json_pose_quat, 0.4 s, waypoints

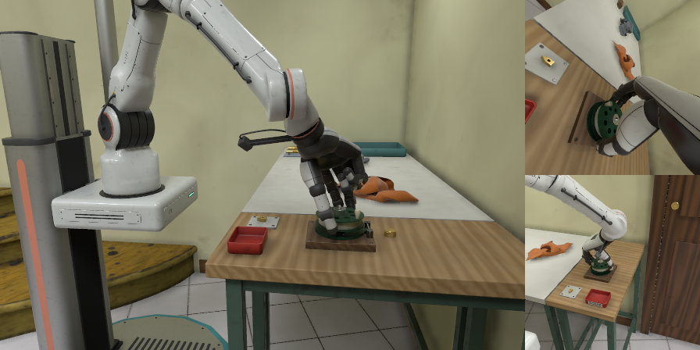R 607 -159 53, 33 -11 -94, 29 96 -1, 94, tips 22 8 177, 34 124 178, 9 123 178, -14 57 94, -30 55 84. Base. Camera 563 -911 310, -15 96 -22, 99 15 -2
{"arm": {"position": [0.607, -0.159, 0.053], "rotation": [0.173, 0.143, 0.974, -0.030], "gripper": 0.094, "thumb": [0.022, 0.008, 0.177], "index": [0.034, 0.124, 0.178], "middle": [0.009, 0.123, 0.178], "ring": [-0.014, 0.057, 0.094], "little": [-0.030, 0.055, 0.084]}, "base": [0.000, 0.000, 0.000]}

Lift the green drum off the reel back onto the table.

{"arm": {"position": [0.607, -0.159, 0.060], "rotation": [0.173, 0.141, 0.974, -0.031], "gripper": 0.076, "thumb": [0.024, 0.050, 0.171], "index": [0.032, 0.100, 0.176], "middle": [0.009, 0.103, 0.174], "ring": [-0.014, 0.057, 0.088], "little": [-0.029, 0.057, 0.079]}}
